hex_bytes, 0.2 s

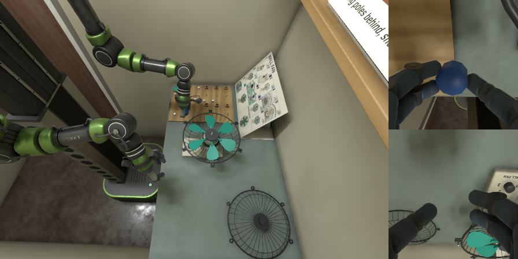R -127 653 215, 34 94 6, -18 1 98, 34, tips 0 -26 146, 12 25 146, -12 25 147. L -45 747 556, 2 99 13, -21 13 -97, 25, tips 0 21 145, 12 -21 147, -12 -21 146. Base. Camera 877, 0 86 51, 100 0 0

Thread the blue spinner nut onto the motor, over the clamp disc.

800800800800800800BAC8008008008008008008008008008C688A6A280D7C0645EC2800800800800800800800800800800800800
